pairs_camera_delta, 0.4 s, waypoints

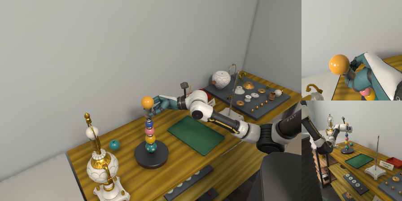R -8 49 901, -82 57 -8, -43 -50 75, 26, tips 16 26 124, 23 66 125, 7 67 125, -10 40 63, -21 39 57. Base. Camera 855, -6 -81 -58

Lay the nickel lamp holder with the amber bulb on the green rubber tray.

position x=-1 y=-1 z=+2 rotation rx=-1.0 ry=-17.8 rz=-12.9 grip=-15 thumb thumb_x=+3 thumb_y=+34 thumb_z=-14 index index_x=-2 index_y=-18 index_z=-6 middle middle_x=-1 middle_y=-18 middle_z=-7 ring ring_x=+0 ring_y=+0 ring_z=-3 little little_x=+1 little_y=+1 little_z=-3 | base forward=+0 left=+0 turn_left=+0.0
